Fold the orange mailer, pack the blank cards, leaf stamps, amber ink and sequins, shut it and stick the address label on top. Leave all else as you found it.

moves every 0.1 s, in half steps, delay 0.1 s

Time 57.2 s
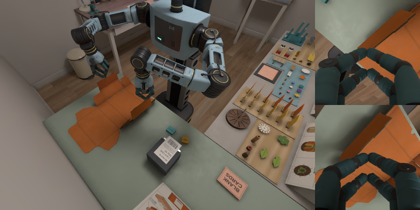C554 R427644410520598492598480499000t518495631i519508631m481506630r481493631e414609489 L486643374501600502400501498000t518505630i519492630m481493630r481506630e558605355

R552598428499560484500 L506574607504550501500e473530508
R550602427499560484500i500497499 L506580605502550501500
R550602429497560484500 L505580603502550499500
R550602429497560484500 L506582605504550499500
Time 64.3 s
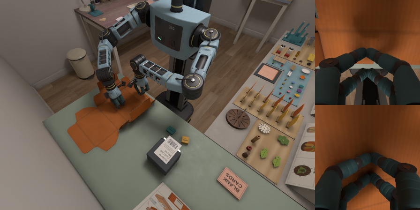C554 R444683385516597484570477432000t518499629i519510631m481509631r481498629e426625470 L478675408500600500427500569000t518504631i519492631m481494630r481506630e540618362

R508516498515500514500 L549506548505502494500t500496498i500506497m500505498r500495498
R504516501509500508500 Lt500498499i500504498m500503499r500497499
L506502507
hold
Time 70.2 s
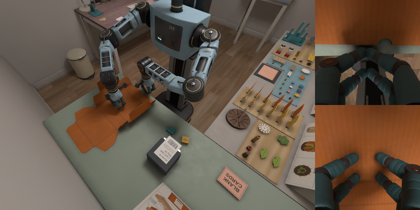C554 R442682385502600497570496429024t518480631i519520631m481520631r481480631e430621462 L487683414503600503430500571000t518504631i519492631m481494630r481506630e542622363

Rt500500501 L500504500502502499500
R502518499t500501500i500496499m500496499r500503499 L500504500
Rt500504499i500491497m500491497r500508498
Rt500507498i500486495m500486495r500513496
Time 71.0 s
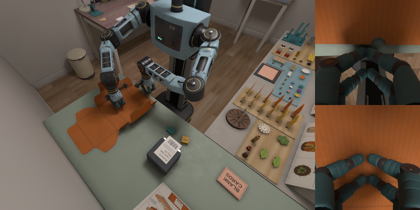C554 R442683385502600498570497429004t518488627i519508627m481508627r481492627e431621462 L487683414503600503430500571000t518504631i519492631m481494630r481506630e542622363

R505512503t500496502i500507502m500506502r500493502 L485502486
R505512503t500495503i500506502m500506502r500493503 L488502487
Rt500495503i500505502m500505502r500493503
Ri500505502m500505502r500493503
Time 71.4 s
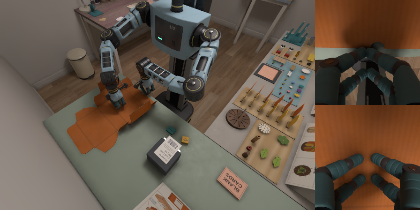C554 R442683385502600497570497429011t518487628i519513629m481513629r481489628e431622462 L485683413504600504430500571000t518504631i519492631m481494630r481506630e542622363

Rt501495502r500494502
Rr500494502
Rm500503501r500494502
R501516504502500501500t500495502i500504501r500494502
R501520502505500503500m500503501
R501524502506500505500 L492504494
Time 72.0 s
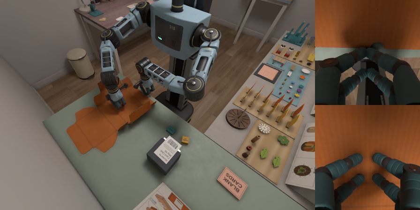C554 R442683385502600497570497429013t518486629i519515630m481515630r481487629e431621462 L485683412504600504430500571000t518504631i519492631m481494630r481506630e542622363

R501526504m500504501 L492504494500502500500
R501528504 L490504493500504500500
R502528506 L489504491
L487504491
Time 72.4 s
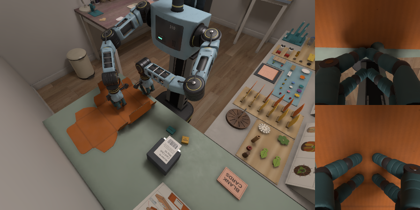C554 R443683385500600499570500429013t518485629i519514629m481515629r481487629e432621460 L485683412504600504431500572000t518504631i519492631m481494630r481506630e542622363

R502528506502500499500
Rr500495502
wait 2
L486496489
L486490489
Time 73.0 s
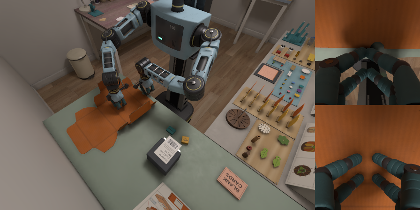C554 R443683385499600499570500429014t518485629i519515629m481515629r481486629e432621460 L485683412505600504431500572000t518504631i519492631m481494630r481506630e542622363

L486478489
L486470489i500511495
R502528506502500499500 L486476489
hold
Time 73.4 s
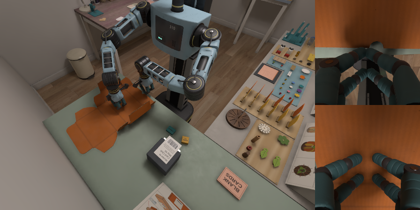C554 R443683385499600499570500429014t518485629i519515629m481515629r481486629e432621460 L485679412505600504431500572000t518503631i519491632m481494630r481506630e542621362

hold
hold
L483482486t500498499i500506498m500504499r500496499
L477464480m500503499r500497499
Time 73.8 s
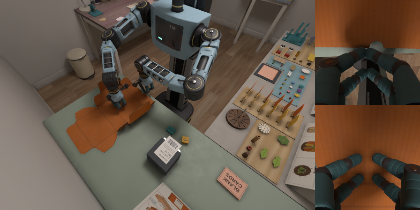C554 R443683385499600500570500429014t518485629i519515629m481515629r481486629e432621460 L485679412505600505431500572000t518503631i519491632m481494630r481506630e541620362

L469454472
L463454467
L458462464
L458472462
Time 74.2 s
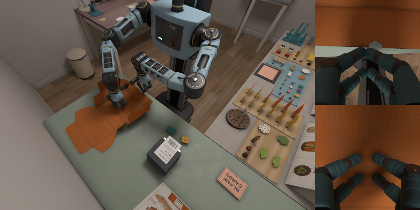C554 R443683385499600500570501429015t518484629i519515629m481515629r481485629e432621460 L481671408505600504431500572000t518504631i519491632m481493631r481506631e540617362

L461484466i500506497
Rm500503502 L466490470
L474498476
L483502484499500502500t500496498i500507497m500506497r500494497
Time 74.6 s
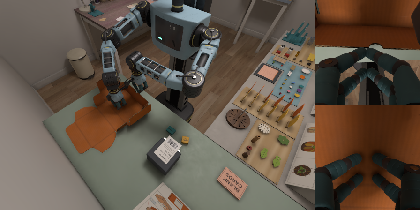C554 R443683385499600500570501429015t518484629i519515629m481515629r481485629e432621460 L475667403504600504431500572000t518504631i519491631m481493631r481506631e538614362

R500526506496500493500 L501506502494500508500t500494497i500510496m500509496r500491496
R498524507490500486500 L518508520486500515500i500510496
R496522507482500480500 L535514535479502521500i500511496
R496520507477502478500 L540514538476502526500
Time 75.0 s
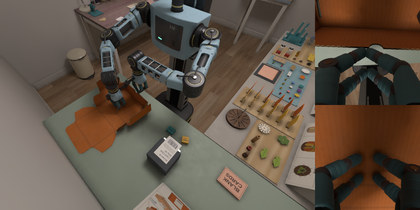C554 R442683385503600496570495429016t518485628i519517630m481516630r481486629e430621462 L476668404499600498431500572000t518503630i519492631m481494630r481506631e539614362

R494518508474502474500 L530508518475500528500r500491496
R496516507474500474500m500501500 L515504494477500528500
R496516507474500474500 L504520478482500518500
R498516507476500476500 L499540475
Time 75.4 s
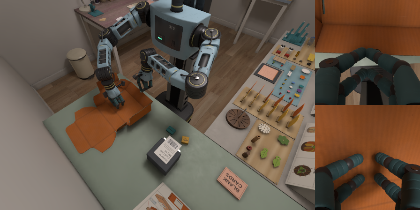C554 R441682386517597482568475431016t518487628i519518630m481518631r481487628e425625471 L480669406482597483431500572000t518503630i519492631m481494630r481506631e543614360

R499516504482500482500 L493542477498500501500
L487530479503500497500t501497499i500507497m500505498r500495498
L478512475510500491500t500498499i500505498m500503498r500497498
L473504472514500485500
